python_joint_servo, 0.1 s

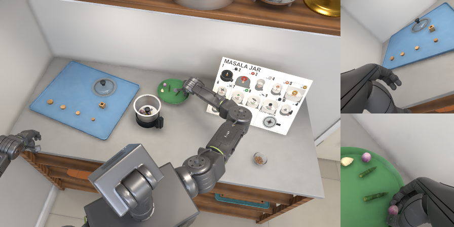R joints 59 69 -72 81 51 -52 55, 565 -497 18, -1 0 -100, 87 -50 -1, 13, tips 13 24 105, 20 51 106, 5 50 106, -9 34 55, -18 32 50. L joints 90 65 -92 109 72 -56 30, 544 253 140, 0 0 -100, -94 33 1, 44, tips 13 -11 105, 20 -68 105, 5 -68 105, -8 -34 55, -18 -33 50. Torso joints 666. Base. Camera -97 34 1082, 46 -31 -83, -49 -87 5
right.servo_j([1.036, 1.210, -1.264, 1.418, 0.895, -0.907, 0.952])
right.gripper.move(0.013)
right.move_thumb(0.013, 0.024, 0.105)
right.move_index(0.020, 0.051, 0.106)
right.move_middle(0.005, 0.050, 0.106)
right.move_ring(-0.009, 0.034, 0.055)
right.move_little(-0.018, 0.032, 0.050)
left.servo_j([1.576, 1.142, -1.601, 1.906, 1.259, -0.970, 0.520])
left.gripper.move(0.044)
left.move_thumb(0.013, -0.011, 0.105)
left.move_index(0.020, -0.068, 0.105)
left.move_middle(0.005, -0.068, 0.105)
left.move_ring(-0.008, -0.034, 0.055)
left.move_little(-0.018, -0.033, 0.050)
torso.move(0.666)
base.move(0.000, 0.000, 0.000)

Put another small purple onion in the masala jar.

right.gripper.move(0.000)
right.move_thumb(0.013, 0.031, 0.104)
right.move_index(0.019, 0.048, 0.105)
right.move_middle(0.005, 0.048, 0.104)
right.move_ring(-0.009, 0.034, 0.054)
left.gripper.move(0.045)
left.move_index(0.020, -0.067, 0.105)
left.move_little(-0.017, -0.033, 0.050)
